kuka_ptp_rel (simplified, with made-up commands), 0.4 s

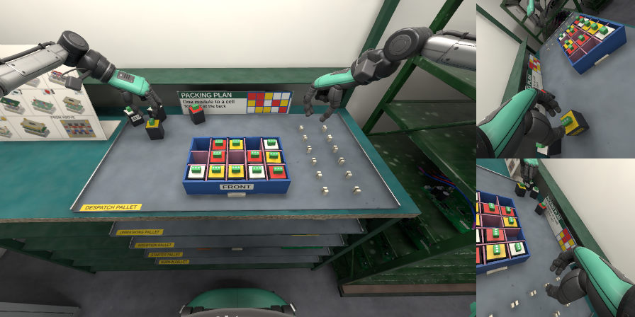R joints 113 62 -107 96 103 -51 -9, 556 -231 162, 0 0 -100, 76 65 0, 25, tips 15 26 125, 24 67 126, 6 66 126, -10 40 66, -21 40 59. L joints 95 39 -93 41 128 -75 -87, 641 294 115, 13 2 -99, -15 99 0, 25, tips 15 -26 125, 23 -67 126, 6 -67 125, -10 -40 66, -21 -39 59. Torso joints 270. Base. Head -1 43. Camera 124 -1 461, 66 -1 -75, -1 -100 0

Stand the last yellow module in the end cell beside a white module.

R: PTP_REL {A1 0.03, A2 0.09, A3 0.00, A4 0.09, A5 -0.01, A6 0.00, A7 0.00}
L: PTP_REL {A1 -3.05, A2 -0.16, A3 1.02, A4 -0.30, A5 -0.44, A6 2.21, A7 -1.81}
L: GRIP(13.8)
L: SET_thumb({thumb_x 0.7, thumb_y -6.7, thumb_z 0.0})
L: SET_index({index_x 0.8, index_y 7.1, index_z 0.0})
L: SET_middle({middle_x 1.0, middle_y 4.2, middle_z 0.0})
